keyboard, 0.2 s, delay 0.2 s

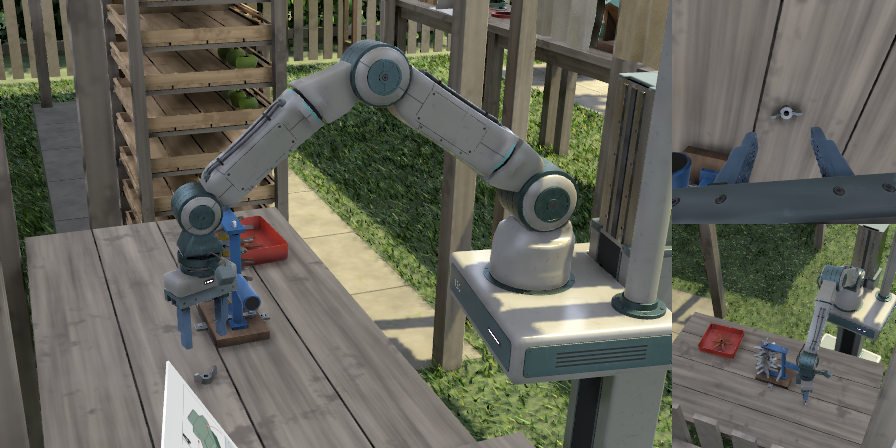R -213 702 1233, 0 100 1, -76 1 -65, 56. Camera 791, 0 38 93, 100 -1 0

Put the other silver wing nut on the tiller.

> f5
